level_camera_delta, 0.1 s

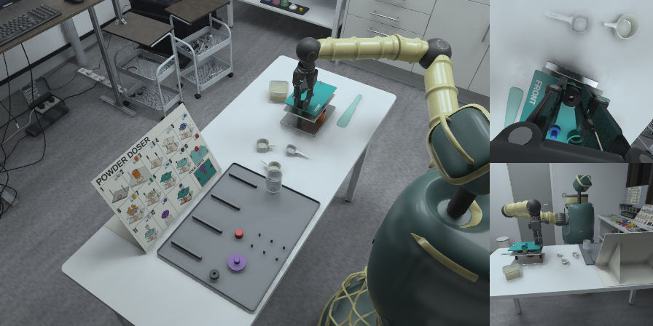R 213 1041 1248, 0 100 0, -90 0 44, 25. Base. Camera 1185, -1 75 67, 100 1 0

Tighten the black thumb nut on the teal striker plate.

R500499501500551500492 B500500500
